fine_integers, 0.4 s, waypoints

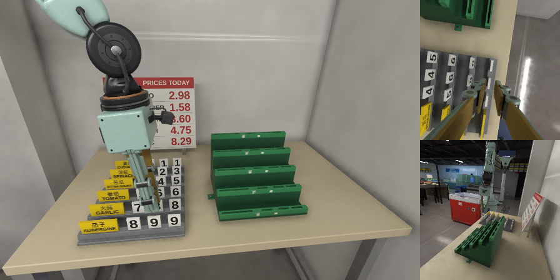R 691 199 109, 10 -1 -100, 0 -100 1, 22. Base. Camera 783 -219 456, 11 90 -41, 99 -12 1
69108,19855,10878,31288,52,1490,2196,0,0,0

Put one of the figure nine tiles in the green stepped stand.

68962,19911,5624,31371,64,1642,2195,-24,0,0
